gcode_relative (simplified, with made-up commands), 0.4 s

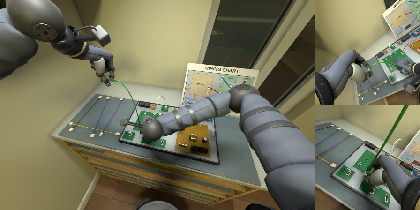R 475 34 98, 8 31 -95, 98 -21 2, 0, tips 15 36 124, 16 59 125, 6 44 69, -10 40 61, -21 40 55. L 500 119 388, 0 0 -100, -94 34 0, 2, tips 15 -35 124, 16 -58 126, 6 -45 63, -10 -43 56, -22 -42 51. Base. Camera 131 -9 626, 70 -8 -71, -11 -99 0

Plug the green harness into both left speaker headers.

T1 G91 G1 X8.5 Y-10.0 Z9.2 A-1.4 B1.1 C-1.5 S0.0
T1 M100 (middle) 0.1 0.2 -2.7
T1 M100 (ring) 0.2 0.8 -3.1
T1 M100 (little) -0.1 0.6 -1.5
T2 G91 G1 X15.1 Y-8.0 Z-20.3 A-2.8 B0.8 C0.0 S0.0
T2 M100 (thumb) 0.2 3.0 1.0
T2 M100 (index) 0.0 -1.2 -0.1
T2 M100 (middle) 0.0 1.3 2.3
T2 M100 (ring) 0.2 0.3 1.4
T2 M100 (little) -0.7 0.0 1.3
